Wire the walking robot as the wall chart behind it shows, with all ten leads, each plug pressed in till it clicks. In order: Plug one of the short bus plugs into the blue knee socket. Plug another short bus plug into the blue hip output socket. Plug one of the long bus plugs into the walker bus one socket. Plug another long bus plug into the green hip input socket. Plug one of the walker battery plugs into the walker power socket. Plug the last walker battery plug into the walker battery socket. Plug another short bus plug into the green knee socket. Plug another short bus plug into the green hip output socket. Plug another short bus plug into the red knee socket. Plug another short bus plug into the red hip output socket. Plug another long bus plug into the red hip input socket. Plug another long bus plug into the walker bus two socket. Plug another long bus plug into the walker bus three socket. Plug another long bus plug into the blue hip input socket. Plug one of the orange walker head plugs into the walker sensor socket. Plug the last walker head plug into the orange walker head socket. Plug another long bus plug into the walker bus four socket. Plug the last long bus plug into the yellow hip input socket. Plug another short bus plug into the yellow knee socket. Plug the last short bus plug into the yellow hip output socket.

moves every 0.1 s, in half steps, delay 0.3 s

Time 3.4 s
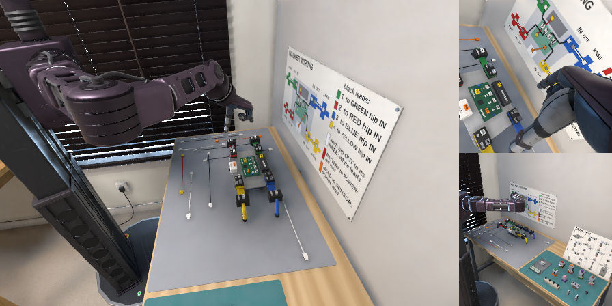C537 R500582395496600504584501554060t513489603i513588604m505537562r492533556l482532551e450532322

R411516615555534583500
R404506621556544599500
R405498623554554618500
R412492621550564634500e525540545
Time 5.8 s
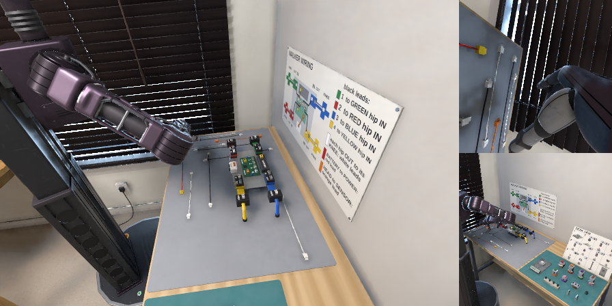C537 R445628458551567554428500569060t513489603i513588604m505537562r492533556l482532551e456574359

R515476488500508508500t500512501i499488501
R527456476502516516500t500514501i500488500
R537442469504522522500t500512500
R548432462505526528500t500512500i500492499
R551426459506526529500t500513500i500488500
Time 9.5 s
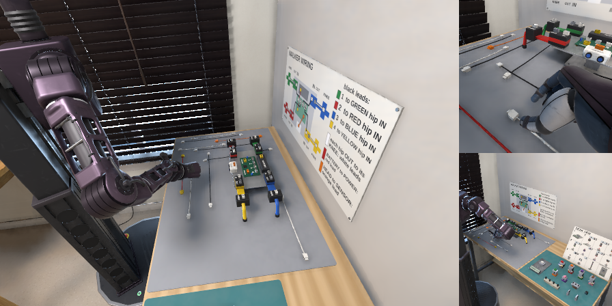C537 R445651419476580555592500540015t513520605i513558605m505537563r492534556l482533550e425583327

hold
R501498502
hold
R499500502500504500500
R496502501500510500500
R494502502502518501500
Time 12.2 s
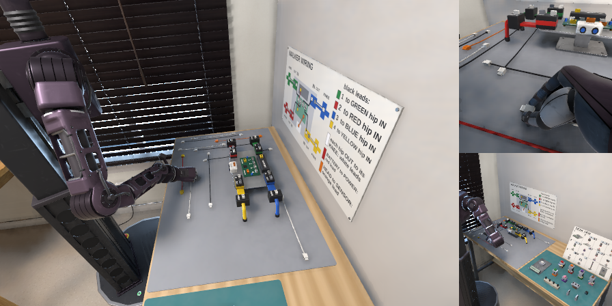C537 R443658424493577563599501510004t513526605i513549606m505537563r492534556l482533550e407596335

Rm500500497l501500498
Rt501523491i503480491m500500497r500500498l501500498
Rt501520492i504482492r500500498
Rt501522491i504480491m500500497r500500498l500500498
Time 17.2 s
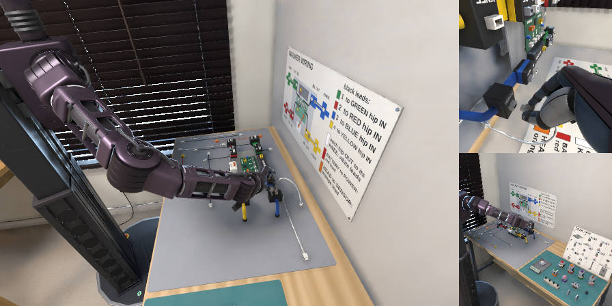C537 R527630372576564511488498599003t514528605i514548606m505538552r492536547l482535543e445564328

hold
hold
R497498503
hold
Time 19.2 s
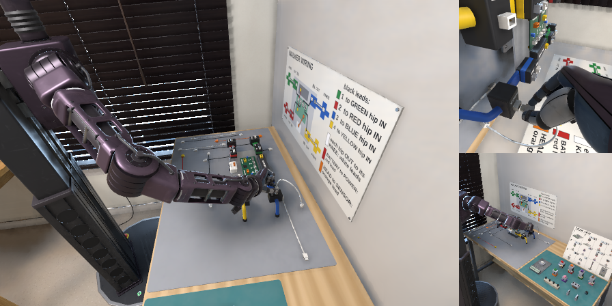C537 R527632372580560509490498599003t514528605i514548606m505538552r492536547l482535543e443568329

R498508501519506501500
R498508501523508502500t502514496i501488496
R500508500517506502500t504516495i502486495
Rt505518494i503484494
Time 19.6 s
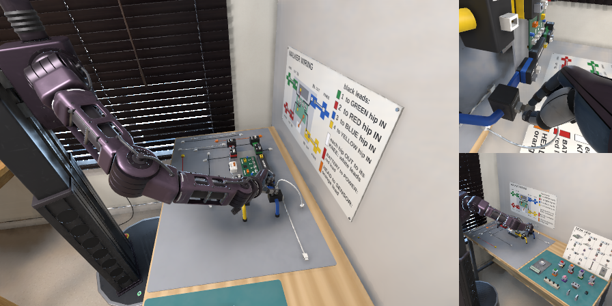C537 R527633372579560512492491599003t512527605i514548605m505538552r492536547l482535543e443571330

Rt505519493i503482492
Rt505521492i504480491
Rt505521491i501478489
Rt506521492
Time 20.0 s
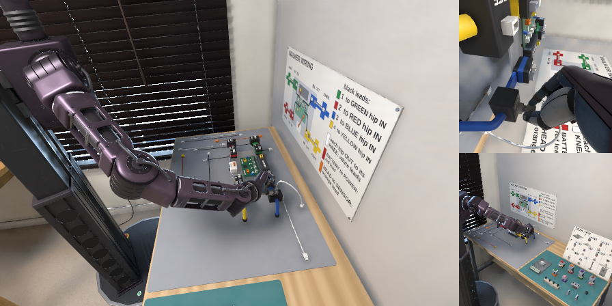C537 R527633372580559514495483598002t512529605i516548606m505538552r492536547l482535543e442573331

Ri503479490
hold
Rt507522491
hold
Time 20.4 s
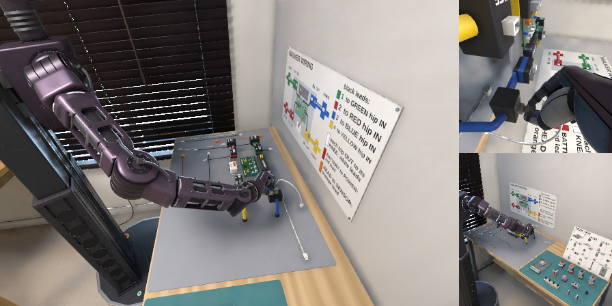C537 R527634372579559514495483598002t511528605i514548606m505538552r492536547l482535543e442573331

hold
hold
hold
R501504504501502502500
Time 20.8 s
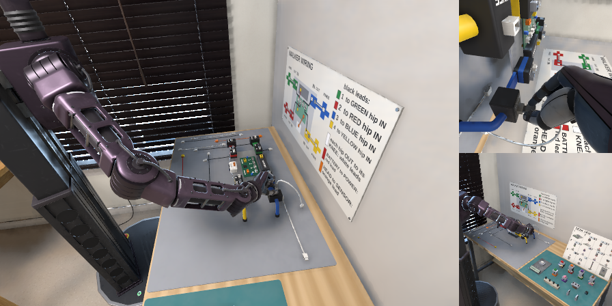C537 R527634372579559514495483598002t512528605i514548606m505538552r492536547l482535543e442573331

R501506504509504502500t508522491
R499508502519506501500
R499510502526508503500
R499514502526510503500
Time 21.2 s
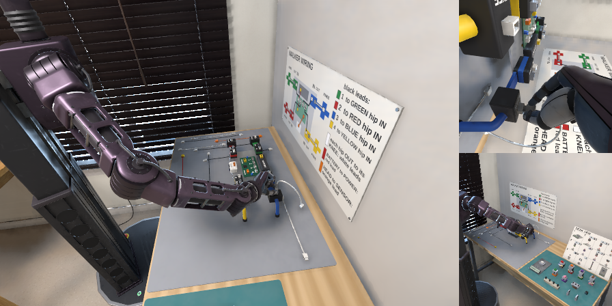C537 R528634372579559514496481598002t512528605i514548605m505538552r492536547l482535543e441574332

R499514504522510504500
R500516506515506502500
R500514506509504502500
hold
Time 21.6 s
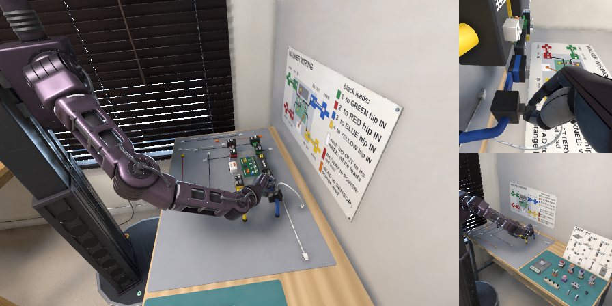C537 R527634371580557519503465594002t511529604i514548605m505538552r492536547l482535543e440578335

Rt511522491
hold
hold
R500506506
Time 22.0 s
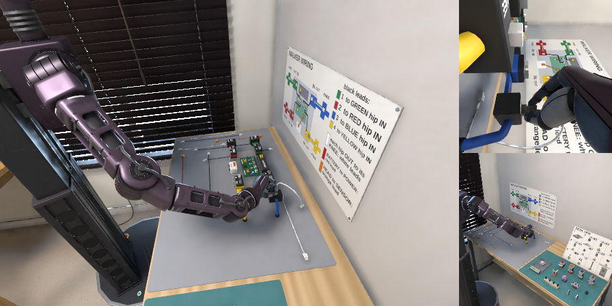C537 R527635372580557520504461592001t510529604i514548606m505538552r492536547l482535543e440579336

R500500506t512521492i503481492
R502498506t506510497i501490497
Rt499500500i499500500
R500500506t499498500i500502500
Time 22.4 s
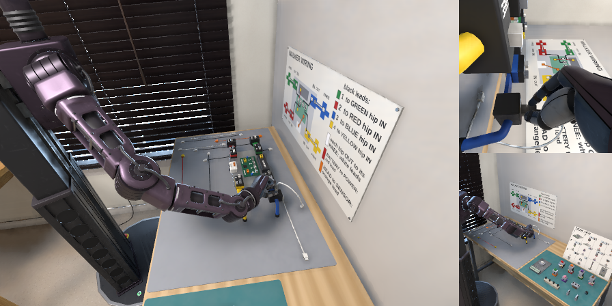C537 R527635372580557520504461592002t511529604i514548606m505538552r492536547l482535543e439579335

Rt500496500i500504500
Rt502496499i500506499m500499502r500499502l500499502
R499500502m500500504r500499503
Rt502498500i499503500m500499504r500499506l501498504
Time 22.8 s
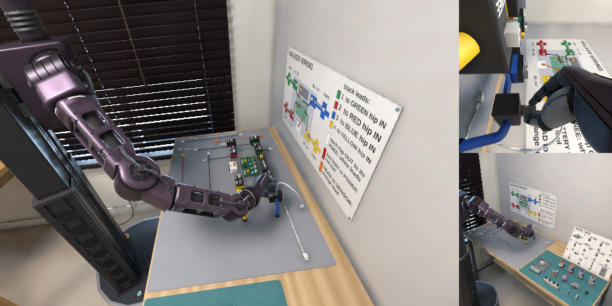C537 R527635372579557520504461592005t510526605i514550606m505538552r492536547l482535543e439579335

Rt501500500m500499506l500499502
Rt501501500r500500502l501498503
Ri500499500m500501503r500500502
Rm500500502l501499502
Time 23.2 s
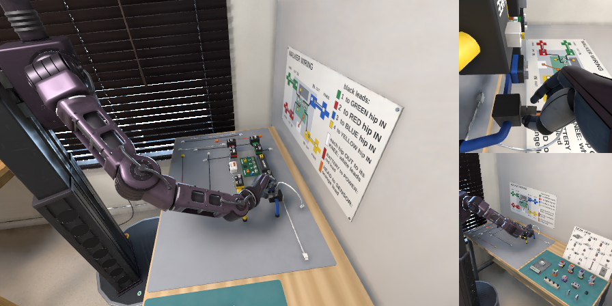C537 R528635372579557520504461592011t512522604i513556605m505537556r492534551l482534546e439579335

Rm500500502r500500502
Rl500500501
Rm500500501
R494494500m500500501r500499501
R487486497l500501501
R480470495
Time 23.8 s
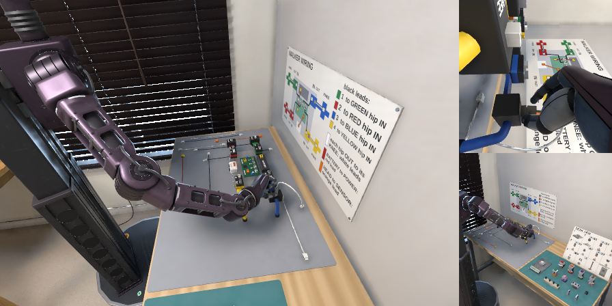C537 R528635372579557520504461592010t512523604i513555606m505537562r492534555l482532549e439579335

R476452496
R479432497
R485422500
R494432502
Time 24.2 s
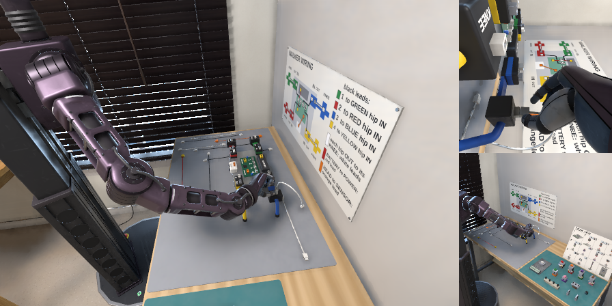C537 R525629371579557520505461592010t512523604i513555606m505537562r492533556l482533550e436576328

R497454503
R499476502
hold
hold
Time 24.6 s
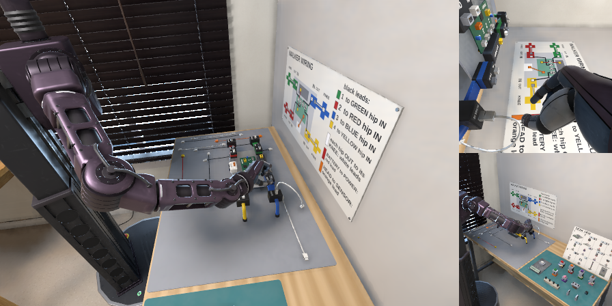C537 R523617371579557520505461592010t512523604i513555606m505537562r492533556l482533550e434568320

hold
B501497505
B504491519
R501500502 B509482537
B513475552
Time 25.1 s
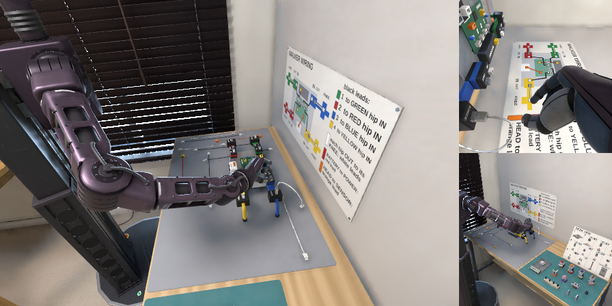C537 R523616371579557520505461592010t512523604i513555606m505537562r492533556l482533550e434566319

B515470562
B516468566
B516469564
B514474555
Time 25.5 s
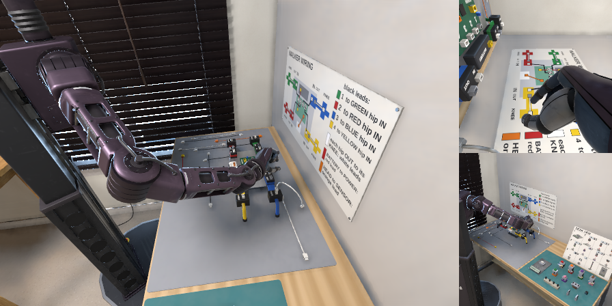C537 R534616389576557531492461592010t512523604i513555606m505537562r492533556l482533550e454566326

B510480542
B506489524
hold
hold
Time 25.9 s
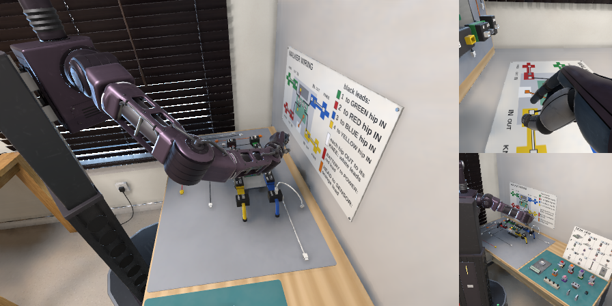C537 R545616412570558543477461589010t512523604i513555606m505537562r492533556l482533550e475566336

hold
hold
hold
hold
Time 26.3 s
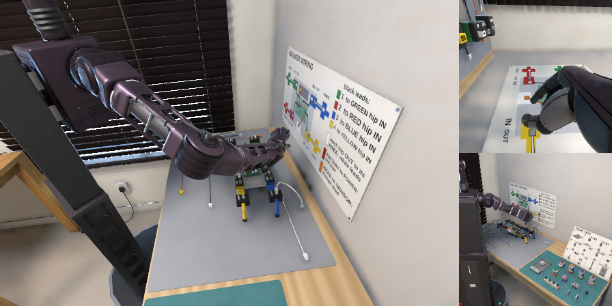C537 R545615414569557544476461589010t512523604i513555606m505537562r492533556l482533550e477566337

hold
hold
hold
Re504492501
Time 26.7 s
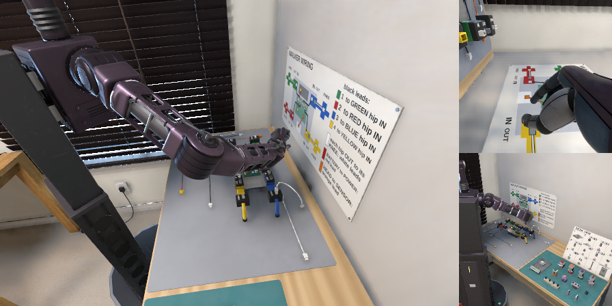C537 R545616414569557544476461589010t512523604i513555606m505537562r492533556l482533550e477566337

Rt500498501i499502500
R499494496500504500500t500495501i499505500
R497486490499508504500t500496500i500504500e500484485
R494472479498516509500e494474471
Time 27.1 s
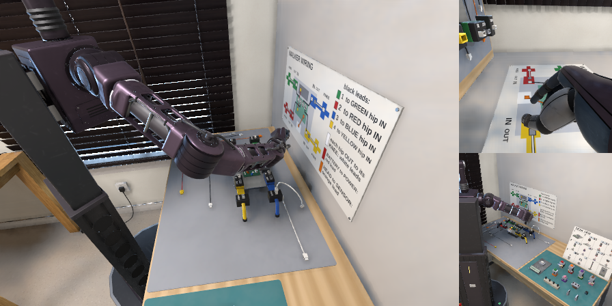C537 R545616414569557544476461589010t512523604i513555606m505537562r492533556l482533550e477566337

R492458469497524513500e482470457
R492448461498532515500e470476450
R491442457498536517500
R490440453499536519500
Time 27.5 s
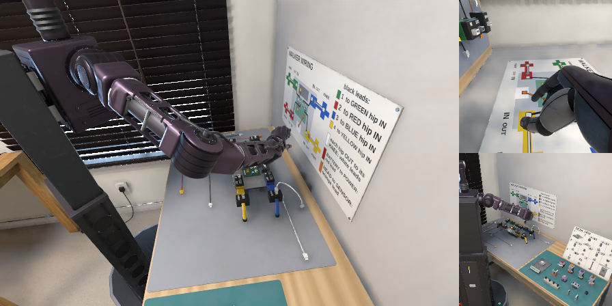C537 R545612411570561538485461591016t512519604i513559606m505537562r492533556l482533550e477563334

R491438453497536519500
R493438452496538518500
R493440452496538518500
R497446457498540517500
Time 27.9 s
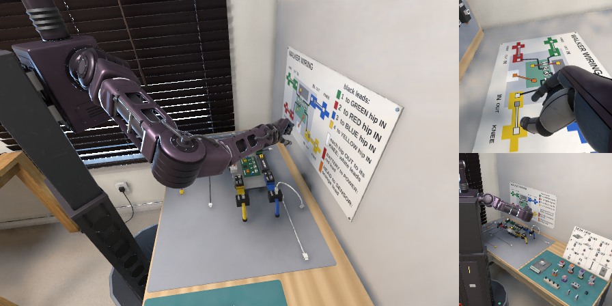C537 R543599400568571518516463592016t512519604i513559606m505537562r492533556l482533550e468558322

R503458466498538517500
R511480480497538519500
R520506497497538519500e534496526
R527526509497538519500
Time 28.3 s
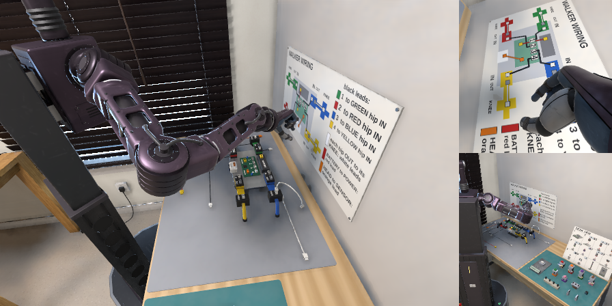C537 R542590391562579501540467585016t512519604i513559606m505537562r492533556l482533550e464558319

R531534515496538518500
R531538516496538518500
R531538515496538518500
R531546506496538518500
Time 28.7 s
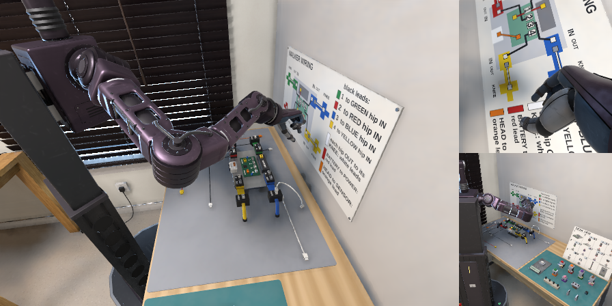C537 R547593390546587483568478570016t512519604i513559606m505537562r492533556l482533550e472557326

R526558497498536517500
R517576485498534517500
R509592471498532517500
R506602459498532517500
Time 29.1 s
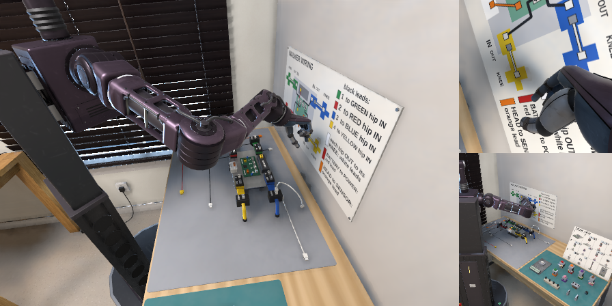C537 R552601391531591472584487552016t512519604i513559606m505537562r492533556l482533550e480557334

R506608453498532515500
R506610453498532515500
R504608453498530515500
R502596460497524511500
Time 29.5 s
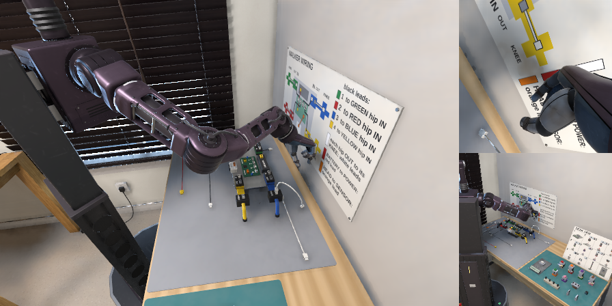C537 R554623383510593465596500528016t512519604i513559606m505537562r492533556l482533550e479570345

R499584467498518509500
R498562478499510504500
R496538486
R497516495
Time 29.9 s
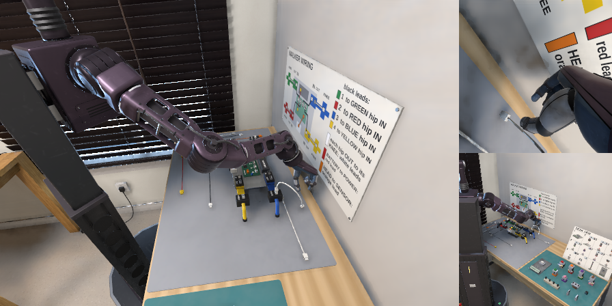C537 R555643374495593464599510511016t512519604i513559606m505537562r492533556l482533550e478578355

hold
R498500501
hold
hold
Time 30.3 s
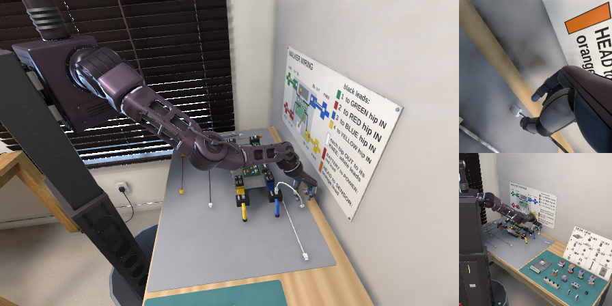C537 R555648373494593464599510509016t512519604i513559606m505537562r492533556l482533550e478580358

R498484501
R498466501
R498438501
R498414501
R498394501
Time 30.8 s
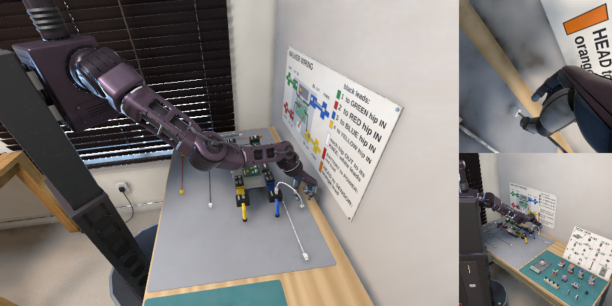C537 R555647373494593464599510509016t512519604i513559606m505537562r492533556l482533550e478579358

R498384501
R498382501e520440459
R498382501e527422462
R499390502e529406467
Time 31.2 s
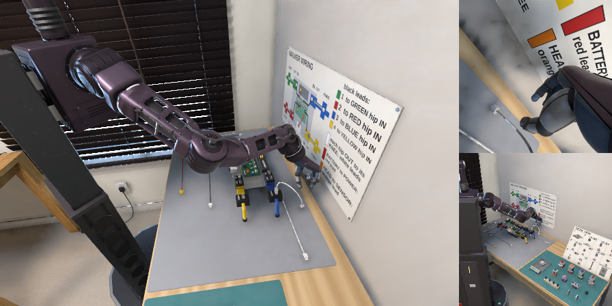C537 R555626373494593464599510509016t512519604i513559606m505537562r492533556l482533550e479571347

R499396502e526400472
R498422501e518422483
R498448499e512450493
R498474499e505476497
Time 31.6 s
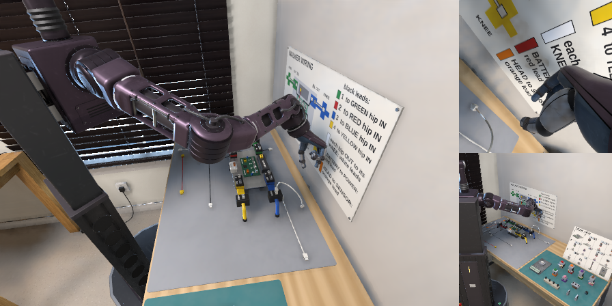C537 R555607373494593463599510509016t512519604i513559606m505537562r492533556l482533550e483559341

R498490501e502492499
hold
hold
hold
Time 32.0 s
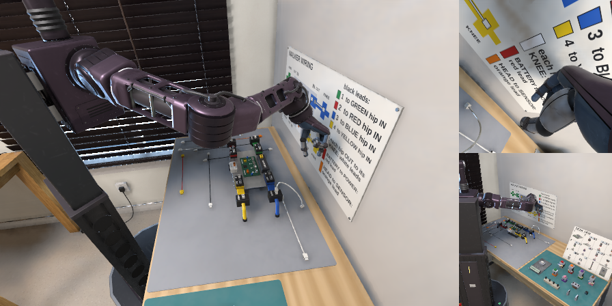C537 R554598372494593464599510509016t512519604i513559606m505537562r492533556l482533550e486547338

R499500502
R497504511498494499500
R495510528497482497500
R493518550494470493500e502506508
R487526574492458492500e507510517
R478532597491444490500e508514521
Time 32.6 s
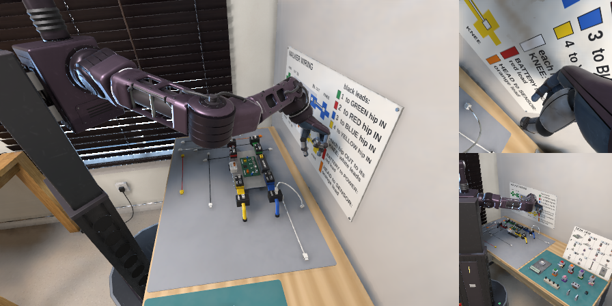C537 R555598373494593463599510510016t512519604i513559606m505537562r492533556l482533550e486548339

R466536621491430488500e507522525
R450534638492422486500e508522529
R430532657493412483500e509522533
R408528666495404481500e512516538
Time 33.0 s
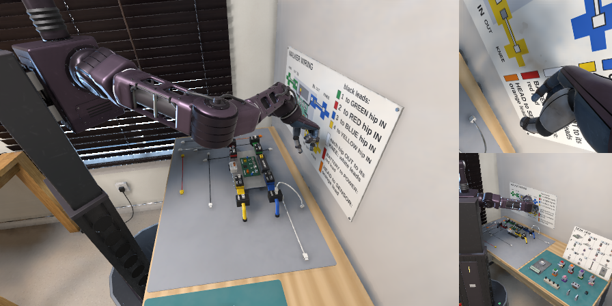C537 R553603387510591459593506537016t512519604i513559606m505537562r492533556l482533550e487550342

R385524667497398480500e513510540
R363516661499396480500e514506544
R346510645501398479500e514504544
R336504623503402481500e513500542
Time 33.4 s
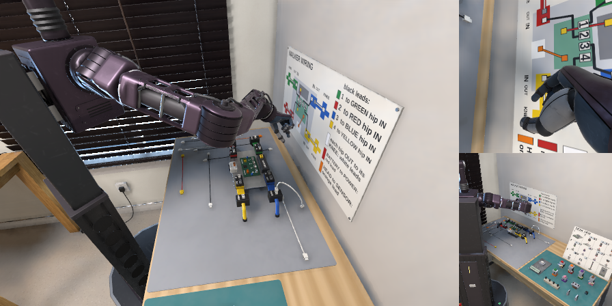C537 R541609417543585470556501583016t512519604i513559606m505537562r492533556l482533550e489554349

R336500598506406482500e513494540
R343498571506414484500e512488536
R356498549505424486500e509490535
R380496530505438488500e507492525
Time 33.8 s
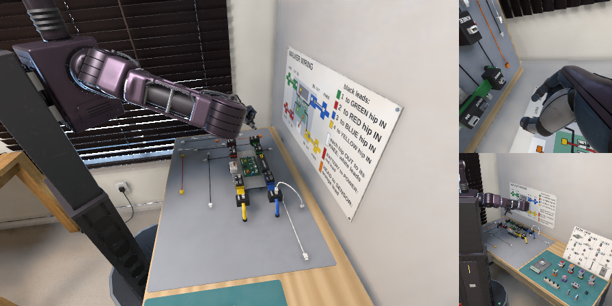C537 R512612448564577508489498599016t512519604i513559606m505537562r492533556l482533550e492556358

R407496517504452493500e505492519
R436498507503468495500e505492511
R465500501501482498500
R485500500
